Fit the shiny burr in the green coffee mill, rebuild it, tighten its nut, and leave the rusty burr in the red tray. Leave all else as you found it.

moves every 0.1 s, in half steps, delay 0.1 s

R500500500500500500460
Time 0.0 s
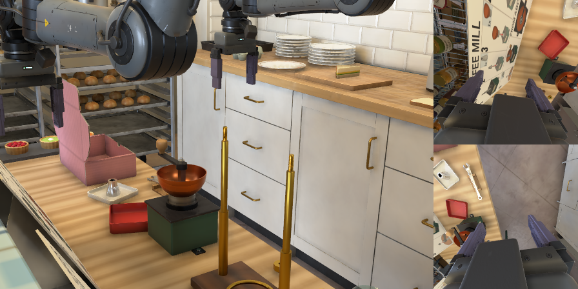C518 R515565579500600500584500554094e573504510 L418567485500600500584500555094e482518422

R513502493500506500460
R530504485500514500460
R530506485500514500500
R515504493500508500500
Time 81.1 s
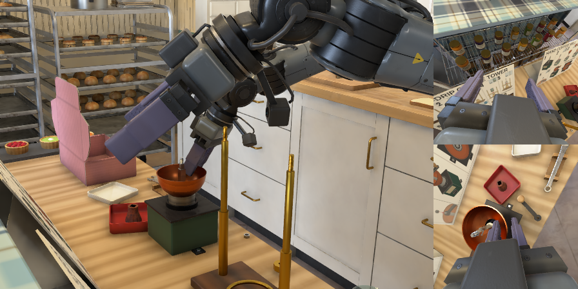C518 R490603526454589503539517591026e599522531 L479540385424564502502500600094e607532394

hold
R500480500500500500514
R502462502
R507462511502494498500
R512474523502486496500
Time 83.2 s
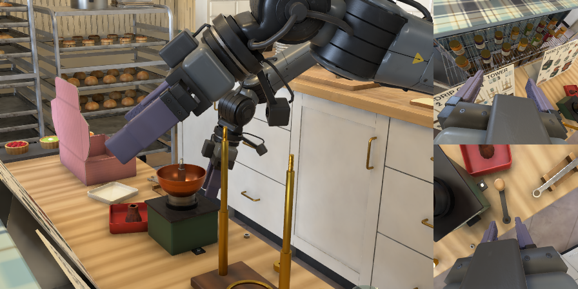C518 R500625546471596496485500599040e586518549 L479540385424564502502500600094e607532394

R498544502
R500540502
R500532498
R500524498
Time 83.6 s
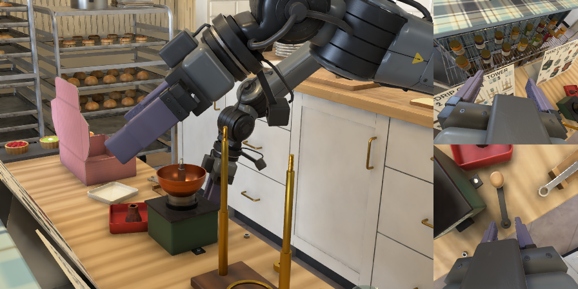C518 R500634546471596495484500599040e582521547 L479540385424564501502500600094e607532394

R500518500
R500510502
hold
hold
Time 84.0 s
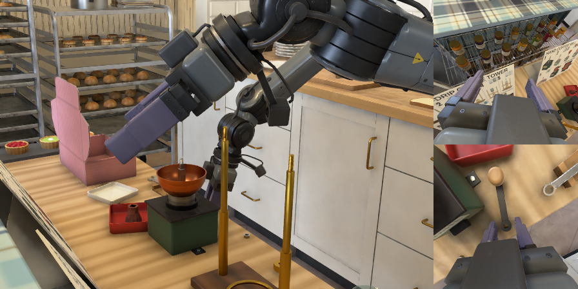C518 R500638546471596495484500599040e579522545 L479540385424564502502500600094e607532394

R500500500502500498460
hold
R500498500500500500500
hold
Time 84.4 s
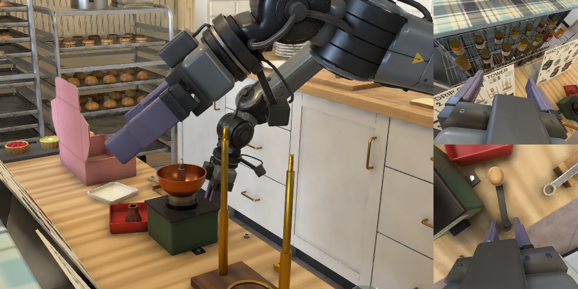C518 R500638546472596496484499599027e579523545 L479540385424564502502500600094e607532394

R500500500
hold
hold
hold
R500488500
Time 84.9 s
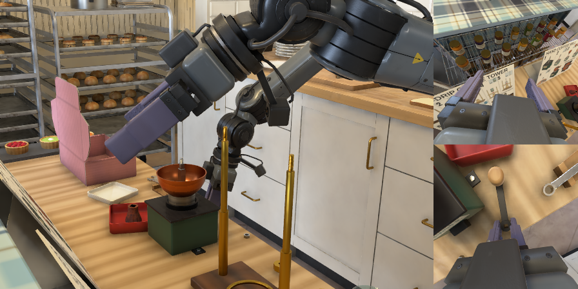C518 R500638546472596496484500599022e579522545 L479540385424564502502500600094e607532394

R500472500500502500500
R500446502500514500500
R496420498500528502500
R493406491500542502500
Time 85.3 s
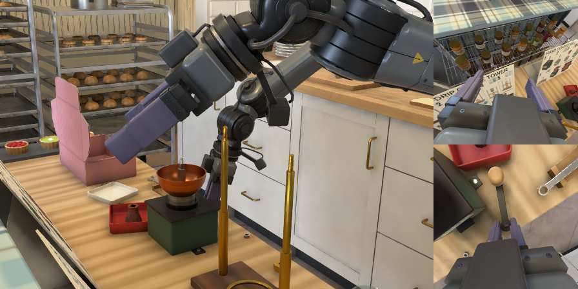C518 R500631546472596497489499599022e583521546 L479540385424564502502500600094e607532394

R489400485500552502500
R484398476500556502500
R481402470500556502500
R476408457502558502500
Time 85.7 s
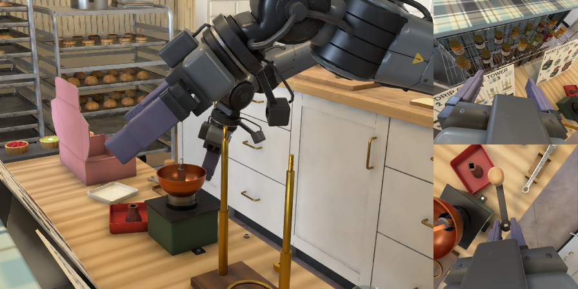C518 R498610543471596508525499597022e594520540 L479540385424564502502500600094e607532394

R469416447502558502500
R462426436502558502500
R461436430502556502500
R463450430500548502500
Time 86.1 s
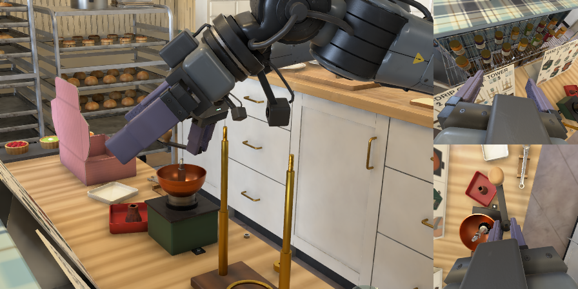C518 R492591531476595520564499577022e593525531 L479540385424564501502500600094e607532394

R466466436500538500500
R476490454500524500500
R486510477500510500500
R497514492500504500500
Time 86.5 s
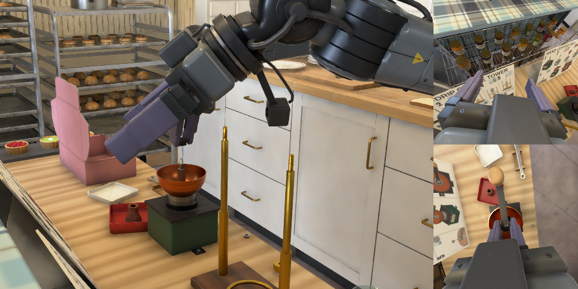C518 R485584518483595527583499555022e578526538 L478540385423564501502500600094e607532394

R498506496
hold
R500500500
hold
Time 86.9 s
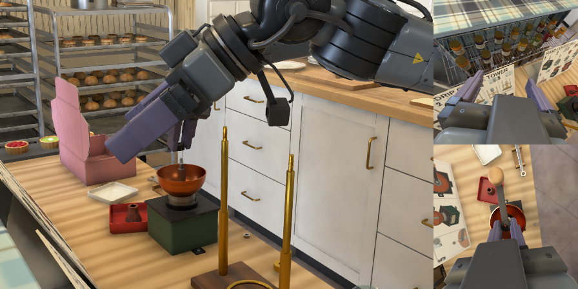C518 R484586517484595527584499554022e576527538 L479540385424564502502500600094e607532394

hold
R505512494500498502500
R511522487500496502500
R511522491
R502518496
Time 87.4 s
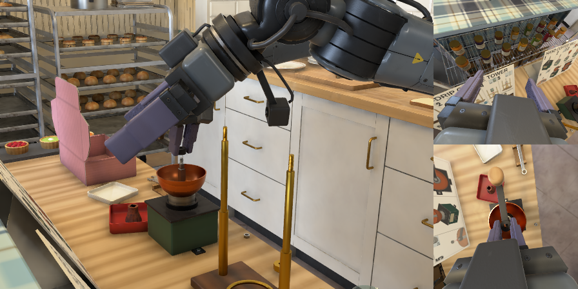C518 R486588516482595527584500555022e576526539 L479540385424564502502500600094e607532394

R498516500
R500516500
R500516500
R500516500
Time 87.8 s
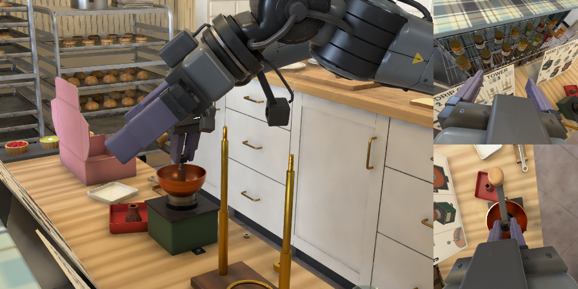C518 R486592515482595527583500555022e576526540 L479540385424564502502500600094e607532394

R500516500
R500514500
hold
hold
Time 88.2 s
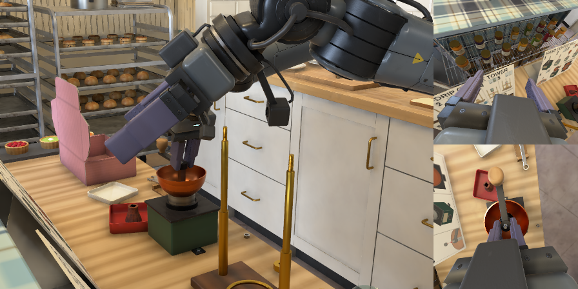C518 R486596515482595527583500555022e575526540 L479540385424564502502500600094e607532394

R500502500500500500518
hold
hold
hold
hold
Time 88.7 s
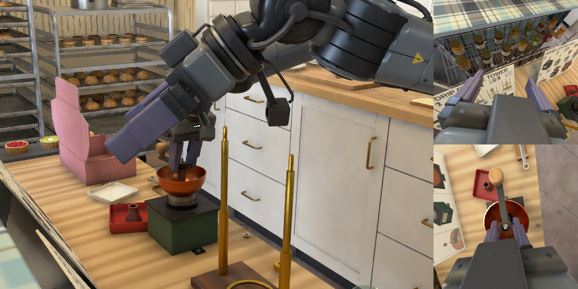C518 R486596515482595527583500555039e575526540 L479540385424564502502500600094e607532394

hold
R500496500500500500484
R500478500500498500500
R502460500500496500500
R516460500498490500500
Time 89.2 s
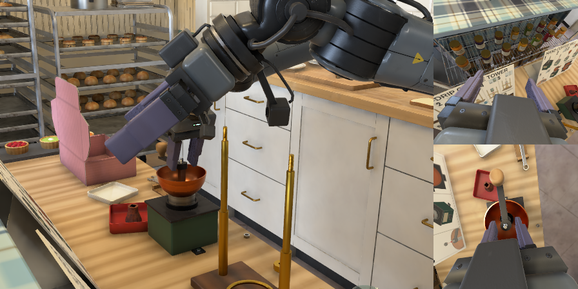C518 R486594515482595527583500556040e576526540 L479540385424564502502500600094e607532394

R532470501496480498500
R550490503495464493500
R562510504493450491500
R568522505493444491500e590488442
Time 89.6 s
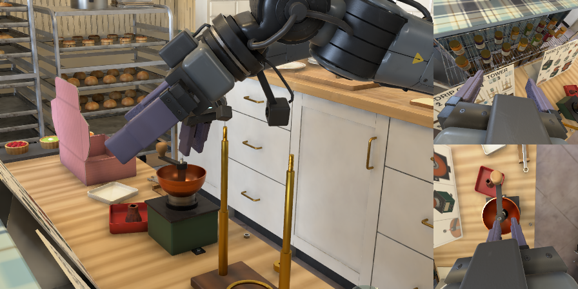C518 R492588516480596521573500568024e587525536 L479540385424564502502500600094e607532394

R568528505495442489500
R564534506495442487500
R562544504495442487500
R556554501495442487500
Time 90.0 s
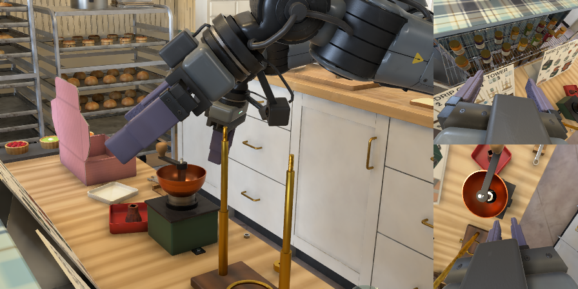C518 R507594517482598508537499593024e603522524 L479540385424564502502500600094e607532394

R548560505497442486500
R536564503499440486500
R528568503501442486500
R520570502503444486500
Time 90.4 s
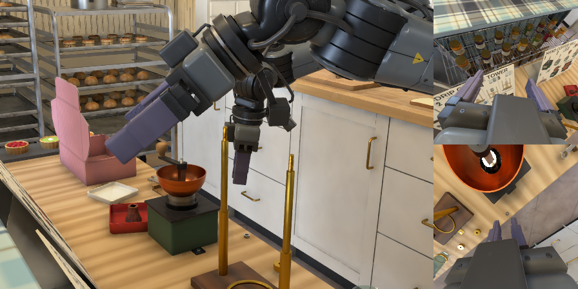C518 R517606517490600499492500600024e603521529 L479540385424564502502500600094e607532394

R514568501503450488500
R508554503503466494500
R504540502502484496500
R502522500500494498500
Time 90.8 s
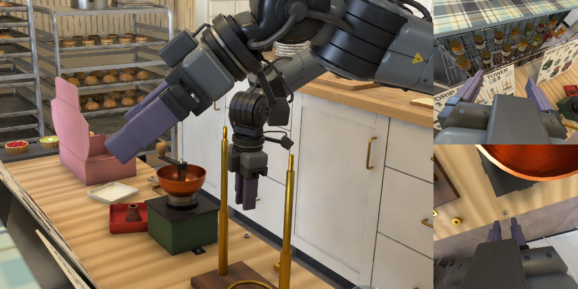C518 R521621518499600500457500590024e593521540 L479540385424564501502500600094e607532394

hold
hold
R502500500
hold
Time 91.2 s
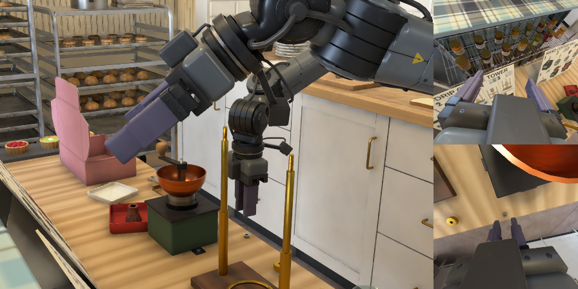C518 R521624518500600500455500589024e591521540 L479540385424564502502500600094e607532394

hold
R500516498
R502534498
R504542498
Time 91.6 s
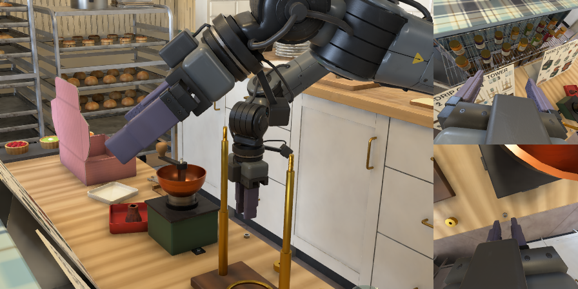C518 R521626518500600500455500589024e591522540 L479540385424564502502500600094e607532394

R504544498500502500500
R502540498
R500532498
R500524500
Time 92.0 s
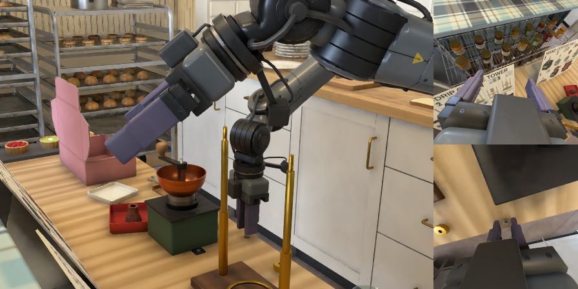C518 R522635517500600500456500590024e587523539 L479540385424564501502500600094e607532394

R500518500
R500510500
hold
hold
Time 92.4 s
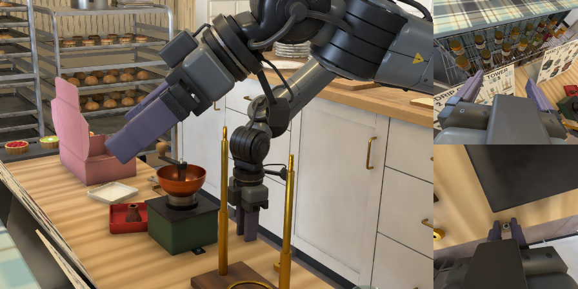C518 R522639517500600500456500590024e585524539 L479540385424564502502500600094e607532394

R502500500500500500476
hold
hold
hold
hold
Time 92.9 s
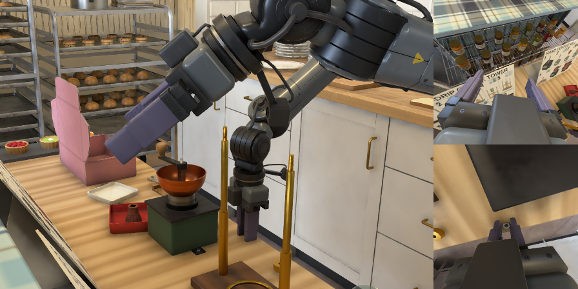C518 R522639517500600500456500590014e585524539 L479540385424564502502500600094e607532394

hold
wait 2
R500490500
R500476500500496498500
R498454500500480498500
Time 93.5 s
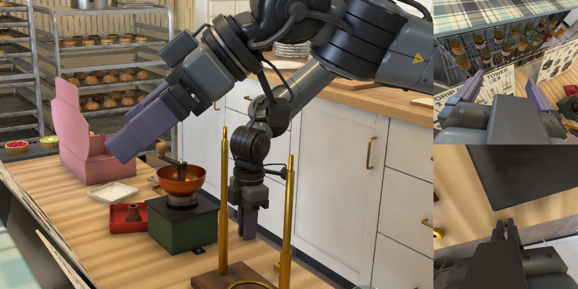C518 R522638517500600500456500590012e586524539 L479540385424564502502500600094e607532394

R496438498500462500500
R494434495500444500500
R491440491500434500500
R487444489500430500500
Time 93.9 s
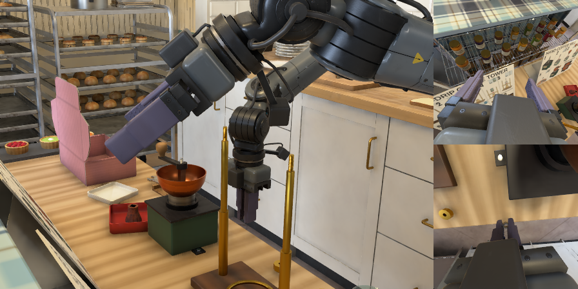C518 R521626517500600500433500575012e587520546 L479540385424564502502500600094e607532394

R485446487500430498500
R480448482500432498500
R476452478500432500500
R472456475500432500500
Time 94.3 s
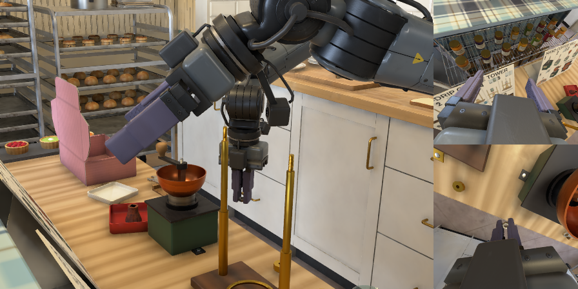C518 R518613513500600500405500530012e580517554 L479540385424564502502500600094e607532394

R470458473500430498500
R466460473500430498500
R464460476500432500500
R464460480500432500500e429492509
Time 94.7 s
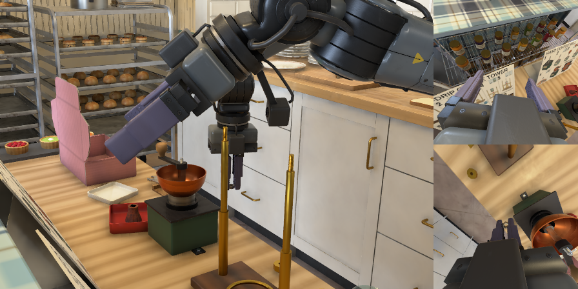C518 R511604508500600501403500477012e567516556 L479540385423564501502500600094e607532394

R461458486500432498500e411474524
R458458496500432498500e402456533
R459458506500432498500e408444535
R463458512498432498500e420438534
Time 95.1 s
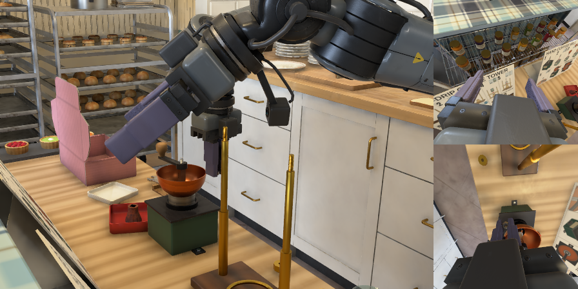C518 R503595505499600501427500432012e549511561 L479540385423564501502500600094e607531394

R462460516498432500500e431436531
R462462522500432500500e441434528
R463464527500432500500e450434523
R461472528500440500500e464446519
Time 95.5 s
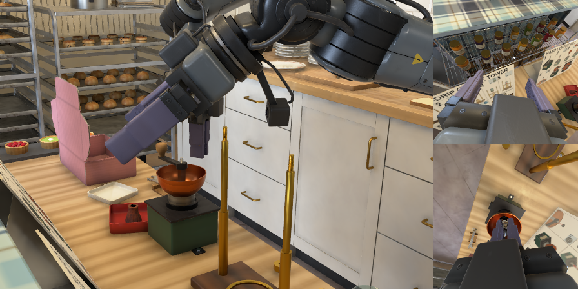C518 R494586509500600500472500404012e533497568 L479540385424564502502500600094e607532394

R461482528500452500500e479466510
R472500519498468500500
R485518513500484500500
R495518506500494500500
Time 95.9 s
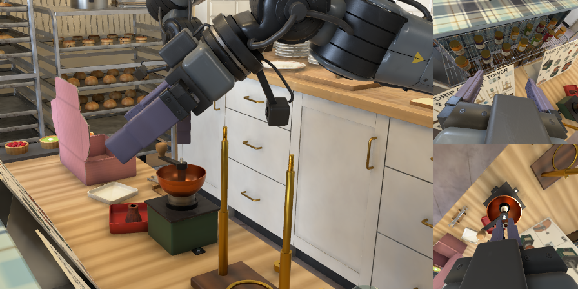C518 R487582514500600500508500400012e528489570 L479540385423564502502500600094e607531394

R498506500500498500500
hold
hold
hold
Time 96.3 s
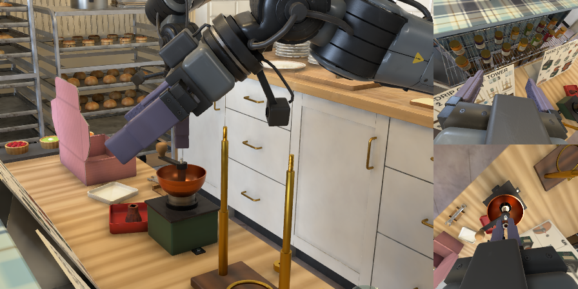C518 R486584515500600500511500401012e528490570 L479540385424564502502500600094e607531394

R498516500
R498532502
R500534500
R500524502
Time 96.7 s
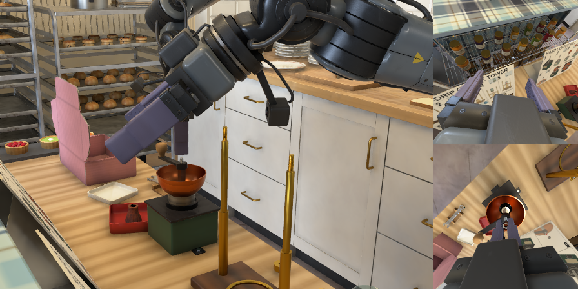C518 R486589515500600500511500401012e528491569 L479540385424564502502500600094e607531394

R498518500
R500514500
R498510500
hold
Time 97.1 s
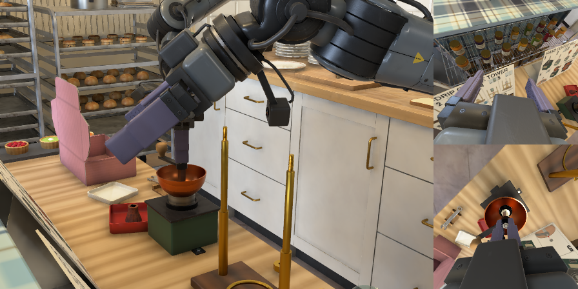C518 R486592515500600500511500401012e528493568 L479540385424564502502500600094e607531394

hold
R498504500500546500500
R500504500500592500500
R500504500500608500500
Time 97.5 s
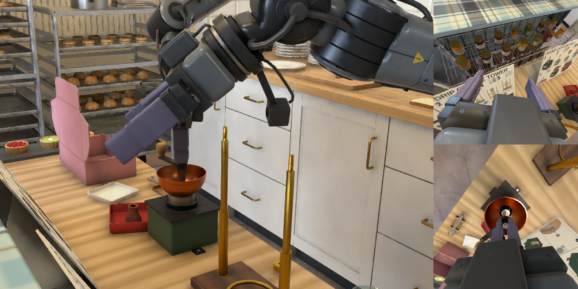C518 R486593515500600500488500401012e529494567 L479540385424564502502500600094e607531394

R500504502500610500500
R500504502500610500500
R500504502500612500500
R500504502500612500500
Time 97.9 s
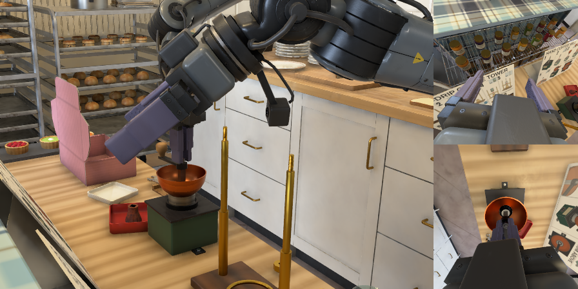C518 R486593515500600500419500442012e531496567 L479540385424564502502500600094e607531394

R500504502500612500500
R500504502502610500500
R502504502502610500500
R502504500500612500500
